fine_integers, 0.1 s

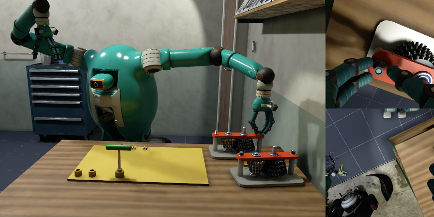R 315 -198 402, 0 0 -100, 0 100 0, 126, tips 0 -75 146, 12 74 147, -12 74 147. L 82 786 112, 0 0 -100, 68 -73 0, 18, tips 0 18 146, 12 -17 147, -12 -17 147. Base. Camera 1348 933 507, -87 -42 -24, -44 90 1
31451,-19787,40202,16,31399,15,12610,0,-7489,14558,1151,7363,14674,-1152,7363,14674,8171,78609,11228,29234,11439,7,1789,0,1798,14581,1152,-1702,14669,-1151,-1701,14682,0,0,0

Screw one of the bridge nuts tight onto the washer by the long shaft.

31453,-19806,40193,13,31404,17,12610,0,-7487,14560,1152,7360,14675,-1152,7360,14675,8315,78768,11232,25484,18332,30,1816,0,1809,14579,1152,-1732,14672,-1151,-1689,14687,-12,15,1
